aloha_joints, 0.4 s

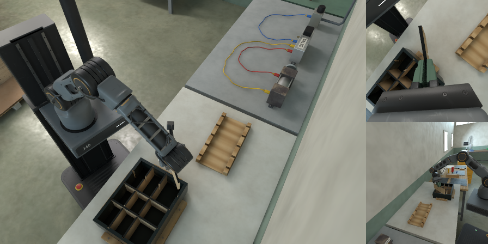R joints -11 41 82 19 87 29, 488 145 1048, -52 24 -82, 41 91 0, 5. Torso joints 577. Base. Camera 886 -161 1933, -43 40 -81, 68 73 0
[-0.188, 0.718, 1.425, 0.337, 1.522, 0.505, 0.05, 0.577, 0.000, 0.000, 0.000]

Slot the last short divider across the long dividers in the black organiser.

[-0.186, 0.718, 1.428, 0.163, 1.540, 0.252, 0.00, 0.577, 0.000, 0.000, 0.000]
